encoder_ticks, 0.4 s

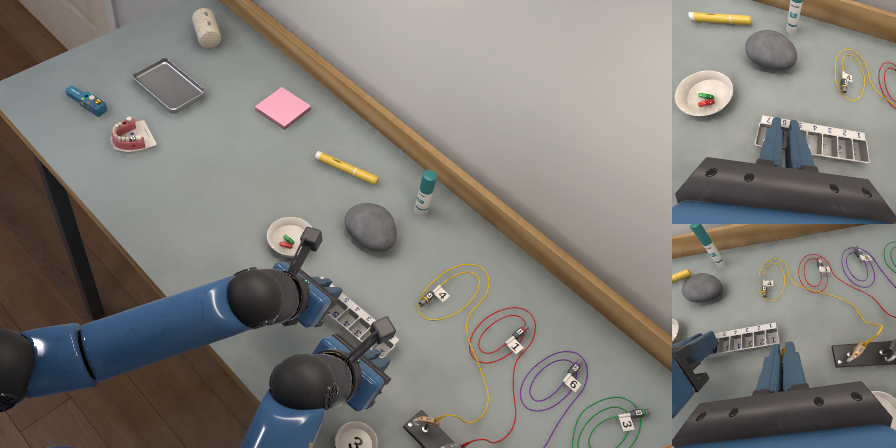R joints -25 -3 107 -15 -63 -159, 542 -61 67, 70 6 -71, 9 -100 0, 7. L joints -23 3 95 -23 -60 -147, 584 84 37, 70 7 -71, 9 -100 0, 11. Torso joints 701. Camera 100 -351 1053, 45 41 -79, 74 -67 8
1767,2018,3270,1873,1335,242,7,1788,2086,3133,1790,1368,373,11,701

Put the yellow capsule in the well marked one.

1767,2019,3269,1873,1335,242,5,1807,2137,3140,1862,1237,454,21,701
